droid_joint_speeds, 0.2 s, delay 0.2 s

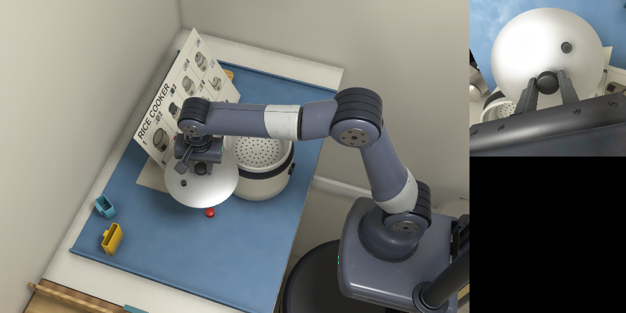R joints -4 35 64 -1 80 86, 575 30 1099, 1 -1 -100, 99 13 1, 33. Torso joints 535. Base. Camera 330 644 2199, 13 -52 -85, -97 -25 0

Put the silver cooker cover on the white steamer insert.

[0.44, -0.34, 0.45, 0.00, -0.17, -1.18, 1.00, 0.000, 0.000, 0.000, 0.00]
